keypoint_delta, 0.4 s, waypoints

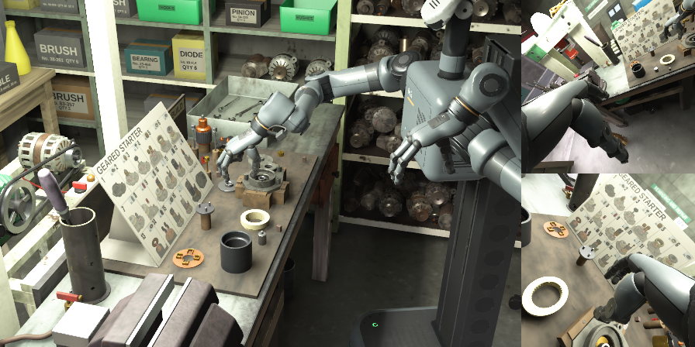R -63 922 1617, -2 100 0, -99 -2 -14, 59, tips 17 9 123, 27 85 125, 6 85 124, -13 41 66. L 329 672 1193, 0 100 -1, 100 0 8, 96, tips 17 13 122, 29 -106 123, 6 -107 125, -18 -107 121. Base. Camera 1848, 0 49 87, 100 1 0

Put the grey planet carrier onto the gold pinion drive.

R410503405505499506498500493t500500500i500501500r500500500 L500500500501500500501500500 B500500500
